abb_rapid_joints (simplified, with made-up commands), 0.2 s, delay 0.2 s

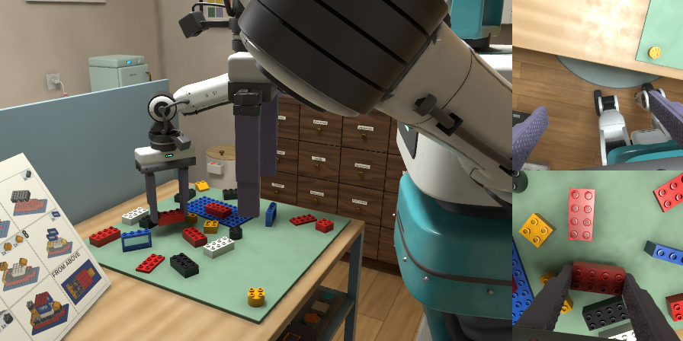R joints 94 21 -117 45 -69 75 -111, 627 -255 897, 0 0 -100, 76 65 0, 62. L joints 125 43 -92 117 123 -98 76, 339 155 1145, 0 0 -100, 0 -100 0, 128. Torso joints 391. Base. Camera 246 696 1354, 17 -93 -33, -98 -18 0
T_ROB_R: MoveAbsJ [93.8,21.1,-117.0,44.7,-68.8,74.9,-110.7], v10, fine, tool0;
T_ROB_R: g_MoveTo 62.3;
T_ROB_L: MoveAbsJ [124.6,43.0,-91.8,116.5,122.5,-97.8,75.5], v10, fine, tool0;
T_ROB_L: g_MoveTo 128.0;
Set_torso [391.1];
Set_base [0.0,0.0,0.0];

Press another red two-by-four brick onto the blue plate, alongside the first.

T_ROB_R: MoveAbsJ [97.5,28.6,-118.9,55.6,-69.5,73.5,-91.4], v300, fine, tool0;
T_ROB_R: g_MoveTo 52.6;
Set_base [0.2,0.0,0.0];
